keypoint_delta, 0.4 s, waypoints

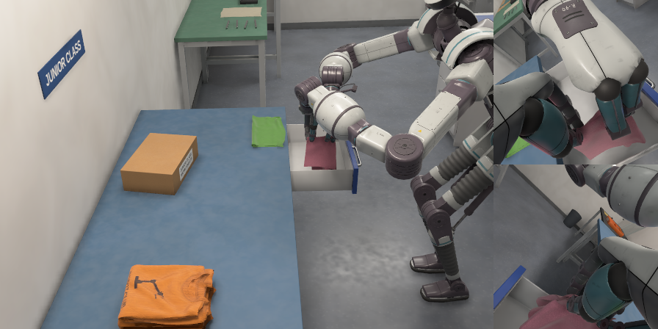R 296 1020 1925, -18 97 -17, -1 -18 -98, 1, tips 22 46 153, 30 65 155, 6 69 155. L 220 1018 1926, 0 99 -14, -2 -14 -99, 0, tips 21 -51 151, 29 -68 154, 6 -65 152. Base. Camera 1892, -2 51 86, 100 4 0

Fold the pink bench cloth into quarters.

R501520503500498490500499499t501512496i499493497m500495497 L502519504500498494500499494t503481492i500515494m500504498 B500500500
